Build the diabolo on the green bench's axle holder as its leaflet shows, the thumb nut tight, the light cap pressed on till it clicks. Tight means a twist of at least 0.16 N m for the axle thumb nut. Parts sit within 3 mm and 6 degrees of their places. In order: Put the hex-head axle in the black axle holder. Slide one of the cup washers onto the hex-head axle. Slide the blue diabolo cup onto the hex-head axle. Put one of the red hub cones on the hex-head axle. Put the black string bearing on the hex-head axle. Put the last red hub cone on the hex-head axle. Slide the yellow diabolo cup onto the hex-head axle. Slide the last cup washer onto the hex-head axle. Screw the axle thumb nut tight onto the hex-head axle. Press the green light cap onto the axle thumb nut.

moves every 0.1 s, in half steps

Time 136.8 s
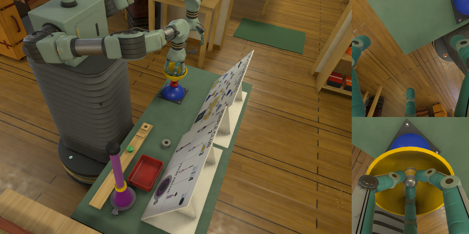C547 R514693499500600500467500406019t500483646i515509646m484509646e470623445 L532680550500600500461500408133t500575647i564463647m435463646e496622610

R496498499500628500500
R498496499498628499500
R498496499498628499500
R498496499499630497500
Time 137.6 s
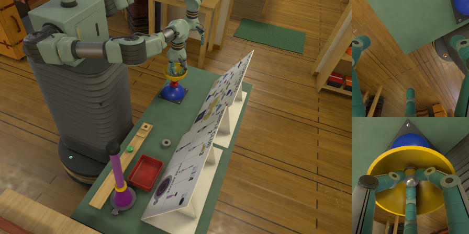C547 R514693499500600500405500530019t500483646i518507646m486509645e471628444 L532680550500600500461500408133t500575647i564463647m435463646e496622611

R496498499500630500500t500509496i485496493m508492495e502524501
R496498499500630500500t500511495i482497492m509491494
R496498499500630500500t500509496i485501494m508489494
R496496499500622500500t500510496i483504494m509484493
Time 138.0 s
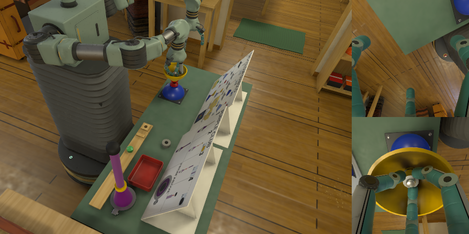C547 R514693499500600500453500588019t500483646i517501645m487513646e471631443 L532680550500600500461500408133t500575647i564463647m435463646e496622610

R496496501500586500500t500511495i481505493m509481492
R497496501500546500500i480507493m507479492
Ri481509494m507477491
R501498498i485505494
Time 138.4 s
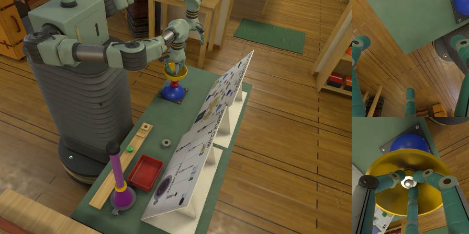C547 R514693499499600500489500599018t500482646i512507645m487513646e471633443 L532680550500600500461500408133t500575647i564463647m435463646e496622611

Rt500513494i488500495
hold
R501498496499526497500t500516491i486497493m510476488
R501498498499570497500t500517491m511475488
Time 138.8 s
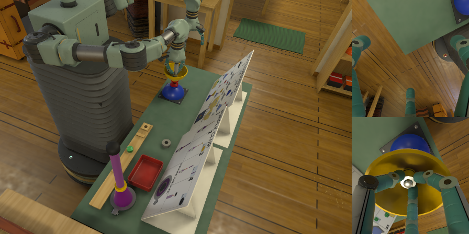C547 R514693499500600500497500600018t500482646i512507644m487513646e471633443 L532680550500600500461500408133t500575647i564463647m435463646e496622610

R501498498499586497500
R501498496500562500500i485499494
R499498496500530500500i485500494
Ri483501493
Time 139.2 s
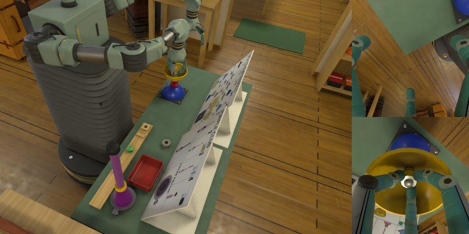C547 R514693499499600500530500596018t500482646i514507645m485510646e471634443 L532681550500600500461500408133t500575647i564463647m435463646e496622610

hold
Ri485495492
Rt500513494i491493494m512486491
Rt500504499i497497499m503494498
Rt500499500i501500500m499500500
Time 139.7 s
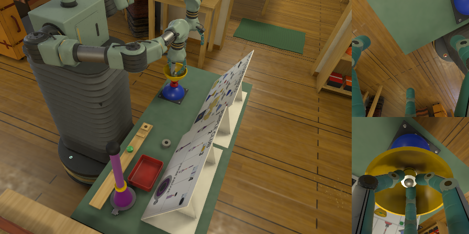C547 R514693499500600500530500595018t500481646i510512645m485510646e471634443 L532680550500600500461500408133t500575647i564463647m435463646e496622610

Rt500498500i502501500m498501500
Rt500497500i503502500m497501500
Rt500496500i503502500m496501500
Rt500495500i509502501m493503501
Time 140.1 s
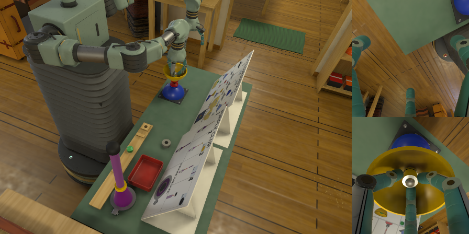C547 R514693499500600500531500595026t500478647i514514645m482511646e471634443 L532680550500600500461500408133t500575647i564463647m435463646e496622610

Rt500496500i510501501m495502501
Rt500497500i508500501
Ri504499500
Rm499500500
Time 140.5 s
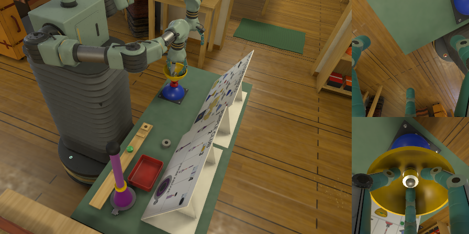C547 R514693499500600500531500595037t500473647i523514646m478513647e471634443 L532680550500600500461500408133t500575647i564463647m435463646e496622610

hold
hold
R498470499
R498446499
R496436499
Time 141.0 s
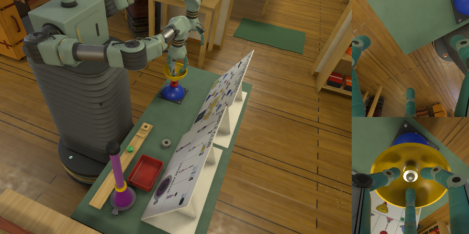C547 R514688499500600500530500595037t500473647i523514646m477513647e471632443 L532680550500600500461500408133t500575647i564463647m435463646e496622611

R495444496e497472503
R489458483500498500500
R482470466
R470480441500496500500
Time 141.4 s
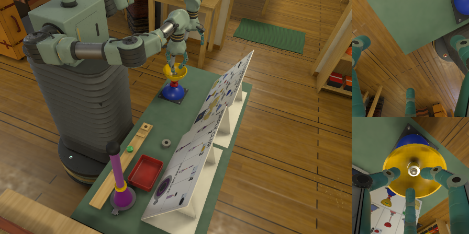C547 R513681496500600500530500596037t500473647i523514646m477513647e470627441 L532680550500600500461500408133t500575647i564463647m435463646e496622610

R458488418500494500500
R450500400500492500500
R443514389500492500500
R440530384500492500500
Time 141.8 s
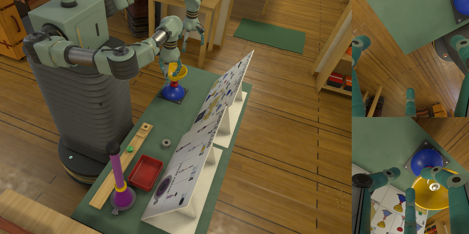C547 R505682479500600500525500597037t500473647i523514646m477513647e465627424 L532680550500600500461500408133t500575647i564463647m435463646e496622610

R439538384499492502500
R440544384499490502500
R440544384499490502500
R439546384500490500500
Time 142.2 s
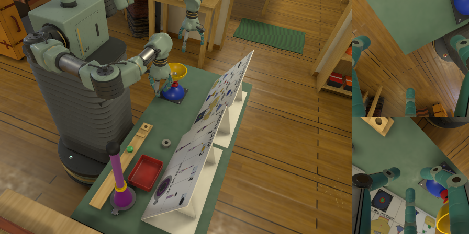C547 R495690458500600500520500598037t500473647i523514646m477513647e454632404 L532680550500600500461500408133t500575647i564463647m435463646e496622611

R439546384500492500500
R439546384500492500500
R439546384499490502500t500501500m501499500
R440546384499490502500i500499500m501500500
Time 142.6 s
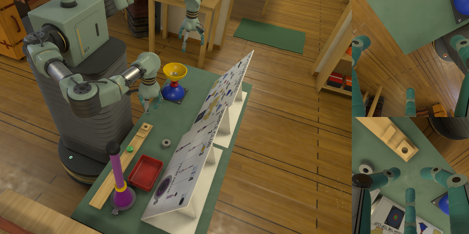C547 R484698438500600500514500599037t500473647i523514646m477513647e439637388 L532680550500600500461500408133t500575647i564463647m435463646e496622611

R440546384500490500500
R440548384500492500500
R440546386500492500500
R440544391500492500500m499500500
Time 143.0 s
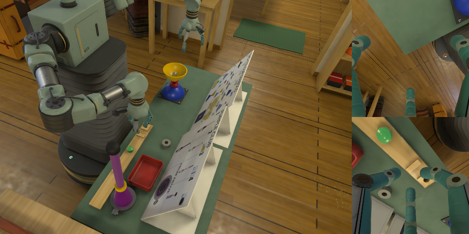C547 R474707418500600500509500600036t500474647i523513646m478513647e421641376 L532680550500600500461500408133t500575647i564463647m435463646e496622611

R447540397500492500500
R455534415500494500500
R465526435
R478514461498496499500
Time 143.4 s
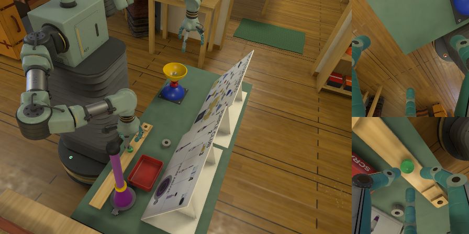C547 R467713404500600501506499600036t500474647i523513646m477513647e407643370 L532680550500600500461500408133t500575647i564463647m435463646e496622611

hold
hold
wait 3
R499498502
hold
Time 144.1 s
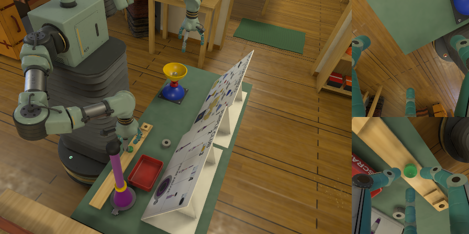C547 R467714403500600500505500600036t500474647i523513646m477513647e405644370 L532680550500600500461500408133t500575647i564463647m435463646e496622611

hold
R499498502
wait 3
R499516502
R499536502
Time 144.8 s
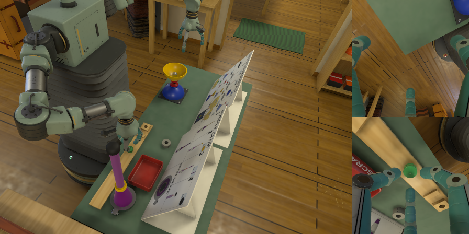C547 R467715403500600500505500600036t500474647i523513646m477513647e405644370 L532680550500600500461500408133t500575647i564463647m435463646e496622611

R499544502
R500538500
R500524500
hold
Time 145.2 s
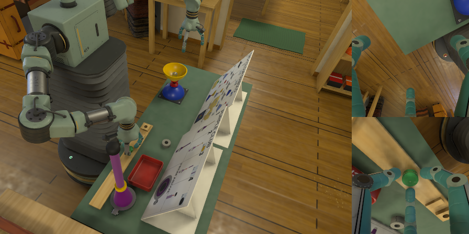C547 R467722403500600500505500600037t500474647i523513646m477513647e406648371 L532680550500600500461500408133t500575647i564463647m435463646e496622611

hold
hold
Rt500504500i497499501m504498500
Rt500505500i496498501m505497500
Rt500505500i496498500
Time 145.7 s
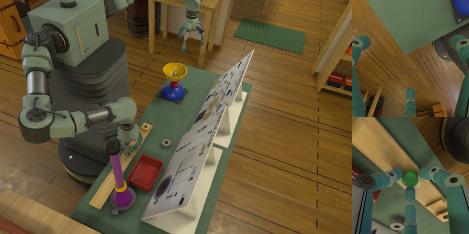C547 R467722403500600500505500600030t500478647i521512647m480511647e406648371 L532680550500600500461500408133t500575647i564463647m435463646e496622611

Rt500505500i495497500m505497500
Rt500505500i495497500m505497500
Rt500503500i495497500m505497500
Rt500504498i495497497m505497497
Rt500508496i490494494m510494494
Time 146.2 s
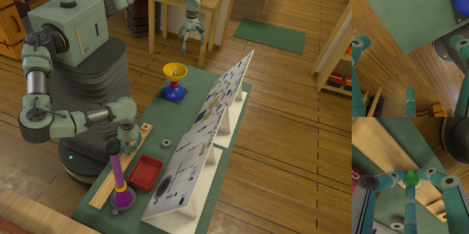C547 R467722403500600500505500600024t500481647i518510648m483510648e406648371 L532680550500600500461500408133t500575647i564463647m435463646e496622611

Rt500512494i485492491m515492491
Rt500511495i486493493m514492492
hold
R497498501
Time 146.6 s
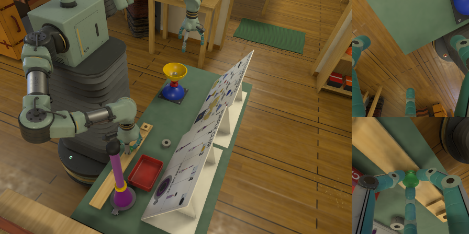C547 R467722403500600500505500600022t500482646i517510646m483510646e406648371 L532680550500600500461500408133t500575647i564463647m435463646e496622611

hold
hold
R501484504
R504472512
R514458532
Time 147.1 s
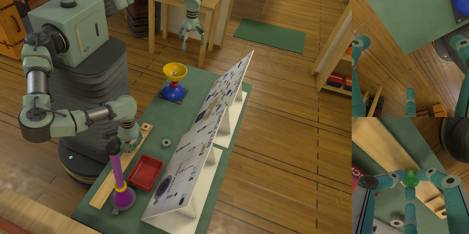C547 R468719404500600500505500600022t500482646i517510646m483510646e407647371 L532680550500600500461500408133t500575647i564463647m435463646e496622611

R523454555
R538450579
R547446597
R551444609
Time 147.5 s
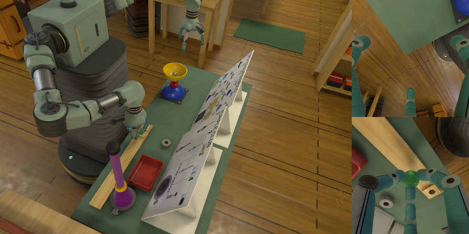C547 R475711418500600500505500600022t500482646i517510646m483510646e417644374 L532680550500600500461500408133t500575647i564463647m435463646e496622611

R552442613
R554444614
R554444614
R554444614
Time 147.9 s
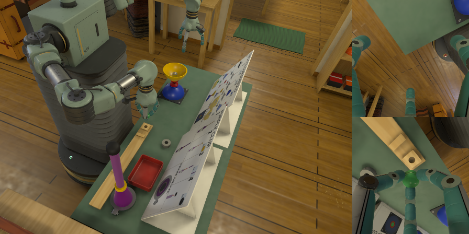C547 R484701438500600499505501600022t500482646i517510646m483510646e435641384 L532680550500600500461500408133t500575647i564463647m435463646e496622611

R552444613
R552444613
R552444613
R552442613
